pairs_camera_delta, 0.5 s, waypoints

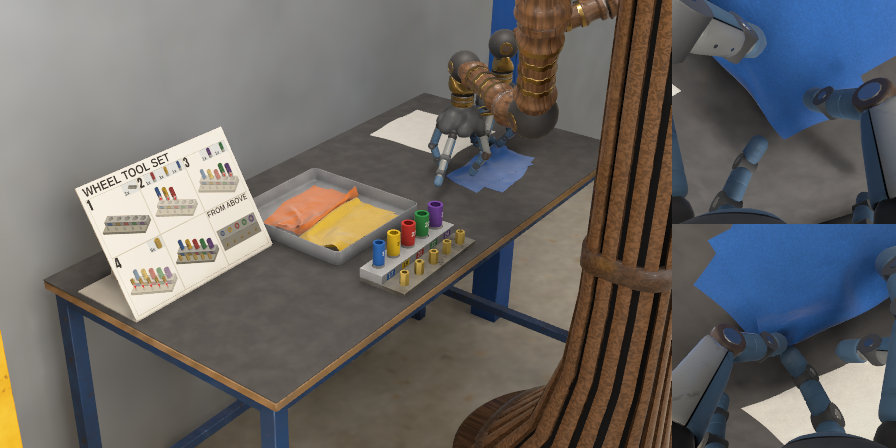R 450 -231 2821, 0 88 47, -89 -21 40, 0, tips 0 -9 175, 115 0 177, 0 8 173, -116 0 177. L 327 -153 2691, 0 88 47, 89 21 -40, 60, tips 0 40 179, 143 0 160, 0 -40 179, -146 0 158. Base. Camera 1166, 0 -88 -47

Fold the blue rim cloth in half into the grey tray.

R: position x=+0 y=+0 z=+0 grip=+1 thumb thumb_x=+0 thumb_y=+16 thumb_z=-11 index index_x=+0 index_y=+0 index_z=+0 middle middle_x=+0 middle_y=-22 middle_z=-16 ring ring_x=+0 ring_y=+0 ring_z=+0 | L: position x=+3 y=-4 z=-19 rotation rx=+0.0 ry=-6.4 rz=-2.3 grip=+1 thumb thumb_x=+0 thumb_y=+1 thumb_z=+0 index index_x=+4 index_y=+0 index_z=-4 middle middle_x=+0 middle_y=+0 middle_z=+0 ring ring_x=+1 ring_y=+0 ring_z=+1 | base forward=+0 left=+0 turn_left=+0.0
